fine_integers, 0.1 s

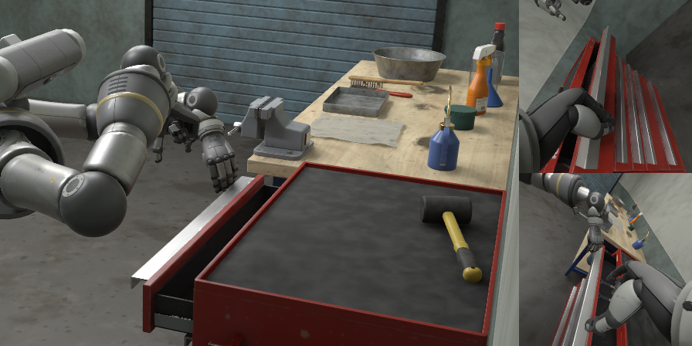R 545 -242 217, 0 0 -100, 89 46 0, 48, tips 12 -2 104, 13 81 104, 5 36 62, -9 34 56, -18 33 50. L 729 -53 60, 18 -18 -97, 27 95 -13, 0, tips 12 -34 104, 19 -41 105, 3 -41 104, -10 -40 102, -20 -41 91. Camera -9 -1640 694, 44 84 -32, 89 -45 5
54512,-24208,21694,16341,26830,6,4763,1238,-173,10362,1254,8065,10449,546,3634,6235,-869,3370,5559,-1817,3292,5031,72897,-5307,6019,3794,29019,-2313,0,1162,-3398,10409,1860,-4055,10497,342,-4114,10439,-996,-4037,10164,-1976,-4143,9090

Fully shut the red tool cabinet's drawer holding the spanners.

54577,-24234,21652,16345,26845,13,4761,1239,-212,10323,1259,8104,10514,547,3635,6246,-873,3364,5555,-1792,3295,5042,76370,-8651,5919,3754,29003,-2306,0,1187,-3758,10305,1860,-4056,10489,413,-4068,10495,-1044,-4208,10236,-2329,-4359,9196
